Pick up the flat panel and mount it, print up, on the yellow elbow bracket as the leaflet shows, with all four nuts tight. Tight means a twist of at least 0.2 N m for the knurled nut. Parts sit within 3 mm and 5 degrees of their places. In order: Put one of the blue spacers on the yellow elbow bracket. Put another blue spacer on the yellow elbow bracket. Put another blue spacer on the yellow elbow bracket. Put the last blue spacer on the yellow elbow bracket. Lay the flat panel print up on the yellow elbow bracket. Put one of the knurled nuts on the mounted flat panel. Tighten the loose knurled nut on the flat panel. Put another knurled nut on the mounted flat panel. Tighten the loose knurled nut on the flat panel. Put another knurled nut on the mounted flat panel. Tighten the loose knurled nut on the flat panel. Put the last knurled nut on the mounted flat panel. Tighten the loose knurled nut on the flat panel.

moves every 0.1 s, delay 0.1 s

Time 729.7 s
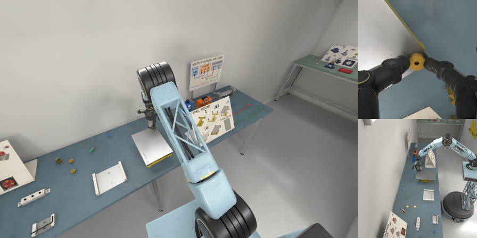C542 R453698453500600500531500595019t500477675i530595676m500519677r470594676e482557367

R501501501500550500500
R501501501500550499500
R501501501500550499500
R501501501500550499500
R502501501501550499500
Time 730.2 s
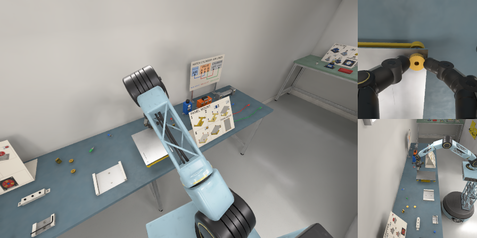C542 R453698453500600499590501543019t500477675i530595676m500520677r470594676e474560363

R502501501501550499500
R502501501500550500500
R502501501500549500500
R503501501500548499500
R502501501500545499500
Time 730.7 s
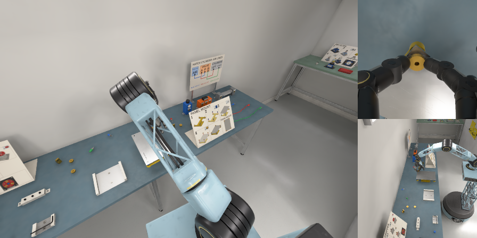C542 R453698453499600500586501448019t500477675i530595676m500520677r470594676e462565356

R503501501500538499500
R503501501500527500500
R503501501500514500500
hold
hold
